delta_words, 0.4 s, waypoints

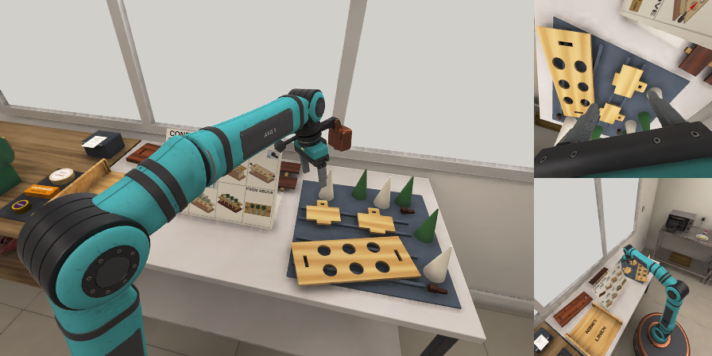R 144 506 669, 21 98 -2, -41 11 90, 82. Camera 700, 0 61 79, 100 -1 0

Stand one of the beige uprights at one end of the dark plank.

R right 77 down 132 away 12 tipaway 7 cw 30 tipright 8
